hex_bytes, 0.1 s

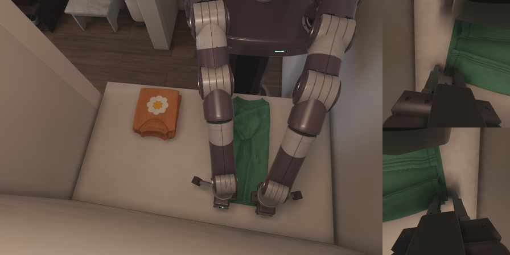R 25 897 46, -2 99 -15, -14 -16 -98, 32. L 160 896 24, -3 99 -15, 14 15 98, 34. Base. Camera 916, -9 94 34, 100 9 0

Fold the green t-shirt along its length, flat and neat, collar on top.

7FF7EB7FE8207F87FFA768008108067EE8067FDA36800800800
